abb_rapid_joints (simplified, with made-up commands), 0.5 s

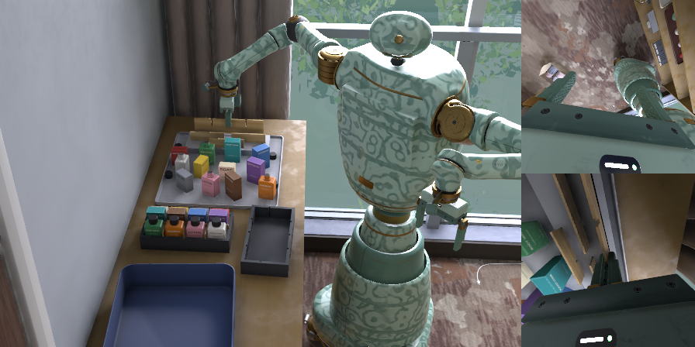R joints 94 117 -110 105 107 -80 56, 204 -617 83, 0 -1 -100, -70 -71 1, 4. L joints 36 99 -28 143 127 -102 80, 284 357 217, 0 0 -100, 0 -100 0, 110. Torso joints 328. Base. Camera 1517 1092 1352, -54 -62 -57, -76 65 0
T_ROB_R: MoveAbsJ [94.4,116.9,-110.1,104.6,107.3,-79.7,55.8], v10, fine, tool0;
T_ROB_R: g_MoveTo 3.5;
T_ROB_L: MoveAbsJ [36.3,99.1,-28.1,142.9,127.3,-101.7,79.8], v10, fine, tool0;
T_ROB_L: g_MoveTo 110.0;
Set_torso [327.5];
Set_base [0.0,0.0,0.0];

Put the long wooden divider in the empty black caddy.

T_ROB_R: MoveAbsJ [90.5,118.2,-93.8,115.3,117.0,-95.5,69.5], v200, fine, tool0;
T_ROB_R: g_MoveTo 0.0;
T_ROB_L: MoveAbsJ [36.3,99.0,-28.0,142.8,127.4,-101.9,79.9], v10, fine, tool0;
Set_base [0.0,0.1,0.0];
